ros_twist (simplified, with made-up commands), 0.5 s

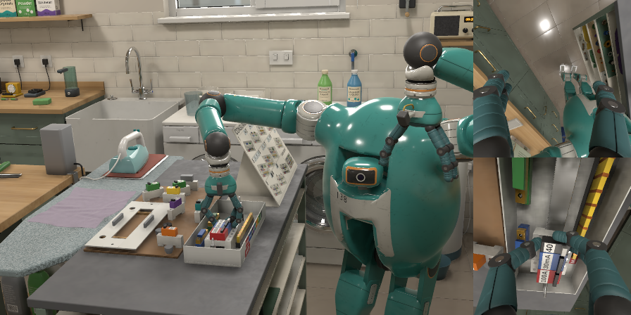R 389 -291 955, -1 2 -100, -67 74 2, 26, tips 0 -23 144, 12 9 142, -12 31 147. L 405 305 1250, 0 0 -100, 0 -100 0, 126, tips 0 75 145, 12 -74 147, -12 -74 147. Base. Camera 1467 836 1647, -68 -67 -30, -69 72 -5

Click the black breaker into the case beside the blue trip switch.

right_twist: {linear: {x: -0.001, y: 0.001, z: 0.012}, angular: {x: 0.02, y: 0.04, z: 0.00}}
right_gripper: {position: 0.011}
right_thumb: {thumb_x: 0.000, thumb_y: 0.000, thumb_z: 0.000}
right_index: {index_x: 0.000, index_y: 0.000, index_z: 0.000}
right_middle: {middle_x: 0.000, middle_y: -0.002, middle_z: -0.001}
left_twist: {linear: {x: 0.000, y: 0.000, z: 0.000}, angular: {x: 0.00, y: 0.00, z: 0.00}}
left_gripper: {position: 0.126}
left_thumb: {thumb_x: 0.000, thumb_y: 0.000, thumb_z: 0.000}
left_index: {index_x: 0.000, index_y: 0.000, index_z: 0.000}
left_middle: {middle_x: 0.000, middle_y: 0.000, middle_z: 0.000}
cmd_vel: {linear: {x: 0.000, y: 0.000}, angular: {z: 0.000}}
